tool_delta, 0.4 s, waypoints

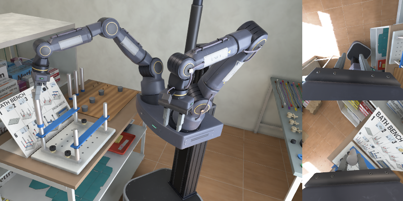R -482 550 993, -21 97 -12, -51 0 86, 28. L 115 479 721, 0 100 0, -83 0 55, 42. Base. Camera 1618, 4 47 88, 100 -8 0

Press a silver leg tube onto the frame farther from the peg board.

R487500547500500500472 L500500500 B500500500
